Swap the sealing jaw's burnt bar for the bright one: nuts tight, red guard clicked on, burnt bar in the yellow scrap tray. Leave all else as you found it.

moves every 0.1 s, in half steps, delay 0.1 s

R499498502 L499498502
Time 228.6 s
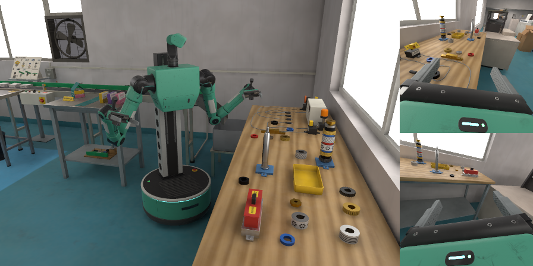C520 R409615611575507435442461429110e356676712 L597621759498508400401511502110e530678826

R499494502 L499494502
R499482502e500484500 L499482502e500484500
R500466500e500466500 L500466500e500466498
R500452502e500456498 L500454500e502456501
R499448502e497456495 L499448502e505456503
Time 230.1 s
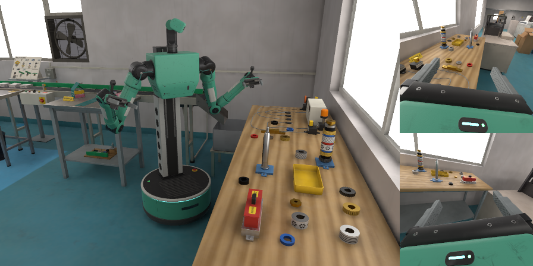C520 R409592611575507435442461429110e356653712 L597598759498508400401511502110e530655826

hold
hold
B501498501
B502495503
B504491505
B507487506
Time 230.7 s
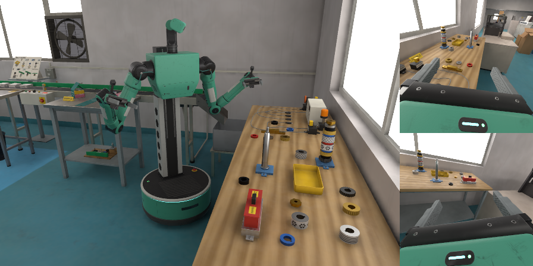C520 R409592610576507435442460428110e355653710 L597598759499508400401511502110e528655825

B509483508
B511479511
B512475513
B514472515
B516468517
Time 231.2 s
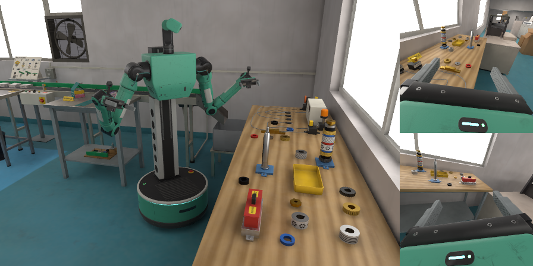C520 R408592599578507438445461426110e350653694 L590598755503508400401511498110e517655817

B519465519
B520461521
B522458522
B523455524
B525453525
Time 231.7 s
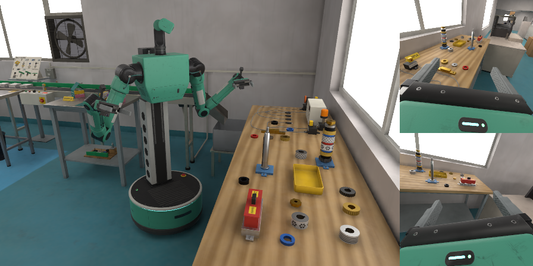C520 R408592576583507444451461422110e342653666 L577598746511508401401511490110e499655802

B527450527
B528447528
B529445529
B530443530
B531441531
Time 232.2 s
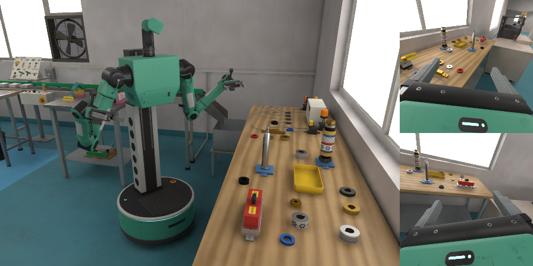C520 R411592546588507454460461417110e335653627 L560598733521508403403511479110e476655780

B532440532
B533439533
B534437534
B534436534
B534435534
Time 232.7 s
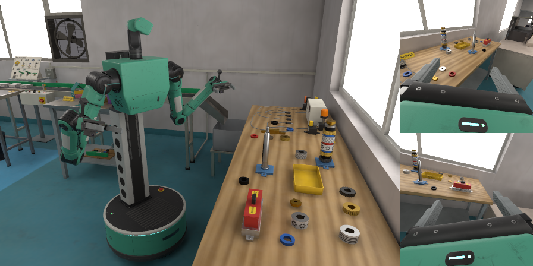C520 R418592511593507465471461413110e333653581 L543598715534508406406511467110e453655751

B535435535
B535435535
B535435535
B535435534
B534436534
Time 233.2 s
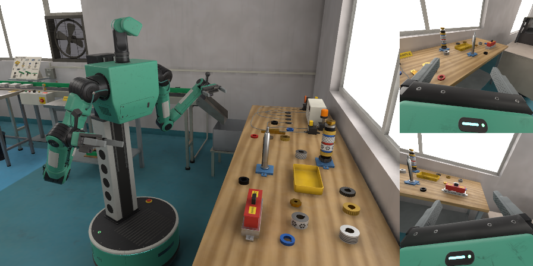C520 R431592475597507478483461410110e337653533 L526598694546508412411511455110e433655717

B533437534
B533438533
B533439532
B532441532
B531442531
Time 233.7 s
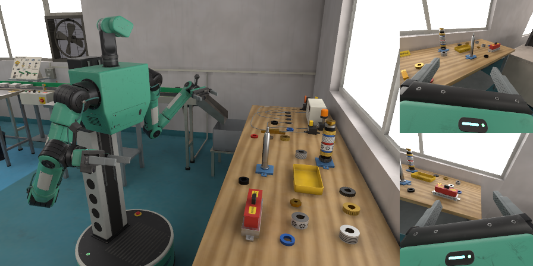C520 R448592442599507491495461408110e347653488 L514598672557508418418511444110e419655683

B529444530
B528446529
B527449527
B526451526
B524454524
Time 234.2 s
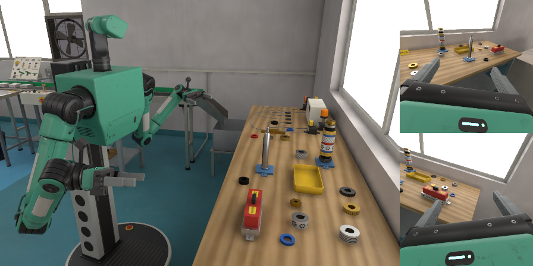C520 R465592416600507502505461408110e360653451 L506598652566508425425511435110e410655653

B523457523
B521460521
B519463520
B517467518
B515470516
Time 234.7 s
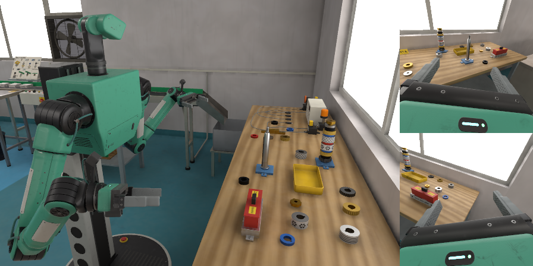C520 R481592398599507511513461409110e372653425 L501598636572508431431511429110e405655630

L499500502 B513474514
B512478512
B510481510
B507485507
B505489505
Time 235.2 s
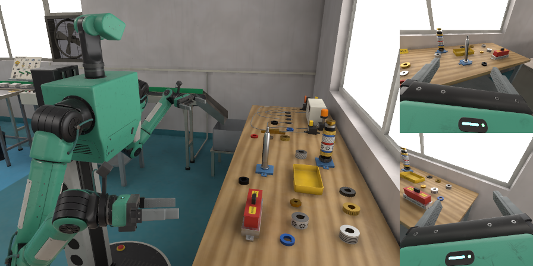C520 R490592388599508515517461410110e379653412 L499598627575508434434511426110e404655618

B504493504
hold
hold
hold
hold
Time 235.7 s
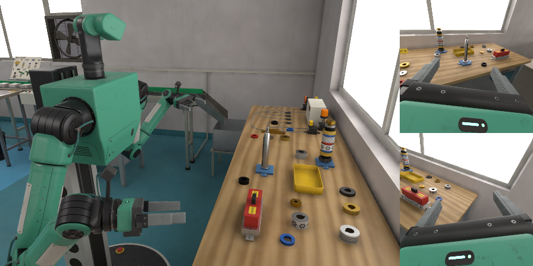C520 R492592386598507516518461410110e380653410 L498598625576508435435511425110e404655616

hold
L510502481516500490500
L525504459535502477500
L540508436555504464500
L550512421571504453500
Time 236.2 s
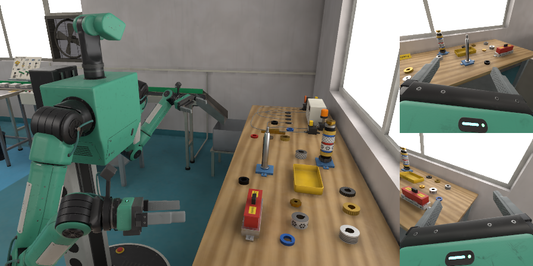C520 R492592386598507516518461410110e380653410 L503599619576510436436532430110e408658613

L555512414578506449500e544518470
L556510412580510451500e542514479
L556512412583512452500e539506490
L554512412583514452500
L554512412581516453500
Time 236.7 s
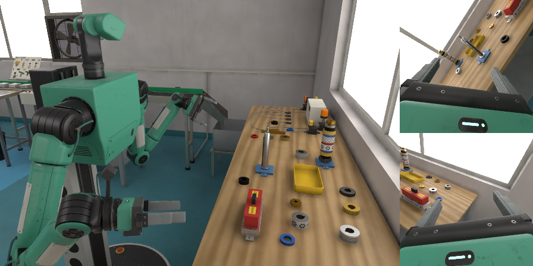C520 R492592386598507516518461410110e380653410 L519603595578522441463592486110e419661608

L556512412581518453500
L556512412581522455500
L554514412582524457500
L554514412582526459500
L552514411583530461500e592468545
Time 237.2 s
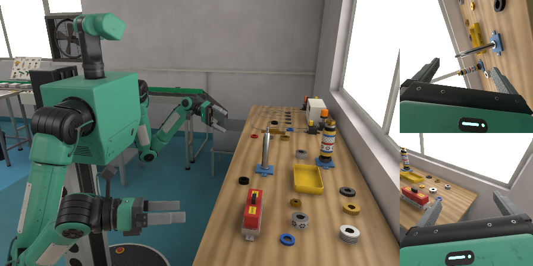C520 R492592386598507516518461410110e380653410 L535607570578533447509579561110e435657618

L545514410583534461500e599462543
L537514410583536461500
L529514410583538461500
L523516412583538463500
L513516414583540463500
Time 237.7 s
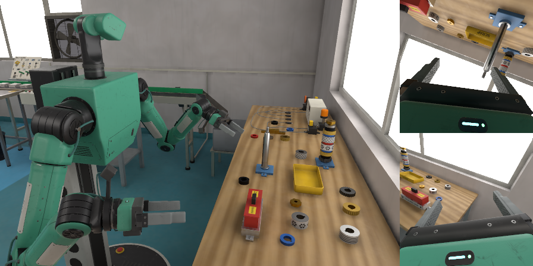C520 R492592386598507516518461410110e380653410 L546611544575545452552503585110e463644626

L505514414583540463500e601450483
L497514416584542464500e598454465
L491514416584544466500
L485514417583546469500
L479512417581548471500
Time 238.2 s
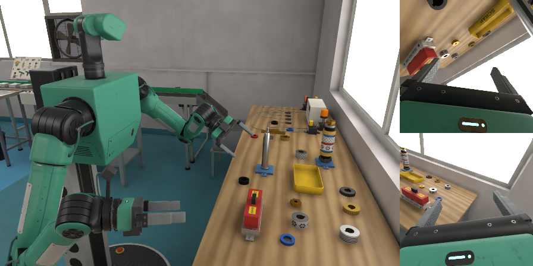C520 R492592386598507516518461410110e380654410 L547615520575554462565431530110e490631617

L479514417580550476500
L479514417581552478500
L477512417579556478500
L477512417578558481500
L478512419578560482500
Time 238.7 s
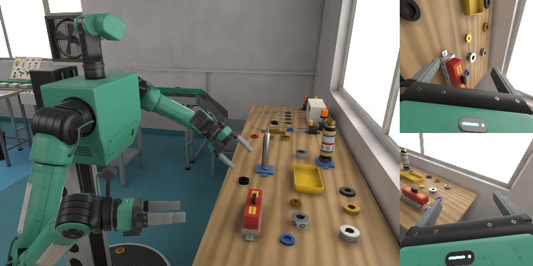C520 R492592386598507516518461410110e380654410 L542619496572563471540429442110e511614596

L478512419578560482500
L478512419575562485500
L479512423569560489500
L482508438556548492500
L487506458540536494500
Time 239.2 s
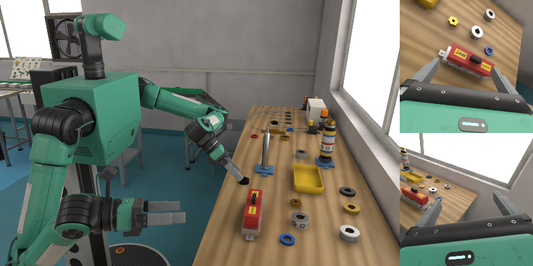C520 R492592386598507516518461410110e380654410 L536623474567571480486486402110e521595572

L493502479520520497500
hold
L499498504500500500500
hold
L500500500500500500460
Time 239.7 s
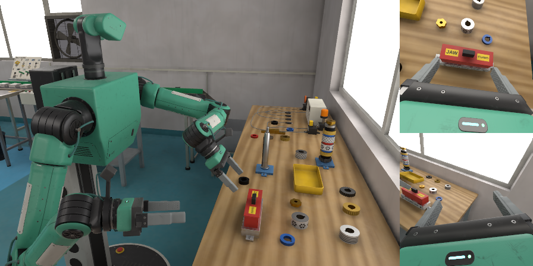C520 R492592386598507516518461410110e380654410 L535624470566573482473500404110e521593569

L509508496500500500460
L523520492498500500465
L538534486498498500500
L545542482
L539538484
